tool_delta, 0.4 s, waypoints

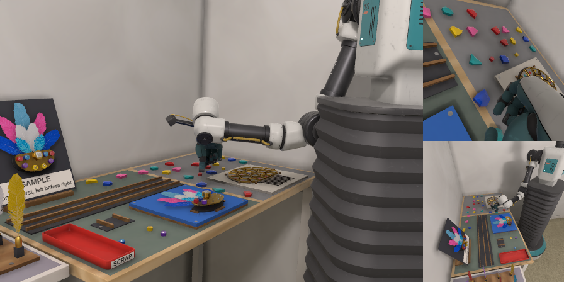R -14 328 1271, 0 100 0, 11 0 99, 9, tips 17 30 106, 18 64 108, 7 43 74, -10 40 66, -22 39 60. Base. Camera 391, 1 18 98, 100 -4 0

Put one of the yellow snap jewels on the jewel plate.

R500500500500500500499t500500500i500500500m500500500r500500500l500500500 B495482512
